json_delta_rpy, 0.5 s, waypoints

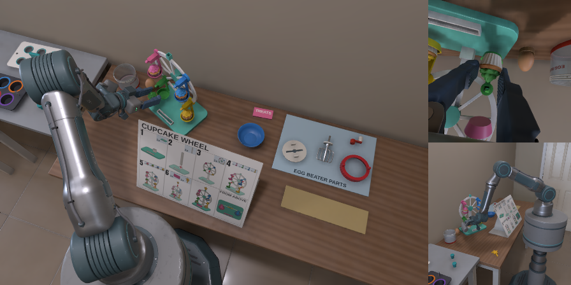R 620 256 94, 78 -28 -55, 39 92 8, 40. Base. Camera 41 -287 1161, 39 19 -90, 37 -93 -3

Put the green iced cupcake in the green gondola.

{"arm": {"position": {"x": 41.1, "y": -17.6, "z": -6.8}, "rotation": {"roll": 0.1, "pitch": 0.0, "yaw": 0.0}}, "base": {"forward": 0.1, "left": 0.1, "turn_left": 0.0}}
